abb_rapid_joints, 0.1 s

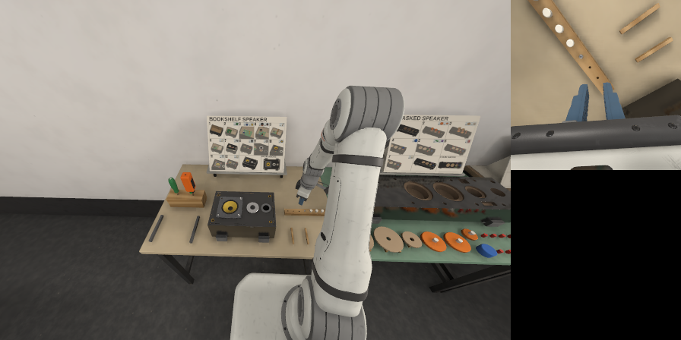R joints 8 33 121 1 26 -69, 503 -57 130, 0 1 -100, -87 50 0, 20. Torso joints 541. Base. Head 2 44. Camera 5 153 816, 72 3 -70, 4 -100 0
MoveAbsJ [7.7,32.6,120.9,1.4,26.5,-69.3], vmax, fine, tool0;
g_MoveTo 19.7;
Set_torso [541.0];
Set_base [0.0,0.0,0.0];
Set_head [2.0,44.3];

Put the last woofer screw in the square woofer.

MoveAbsJ [11.1,38.8,118.3,0.7,22.6,-72.1], vmax, fine, tool0;
Set_base [0.1,0.1,0.0];
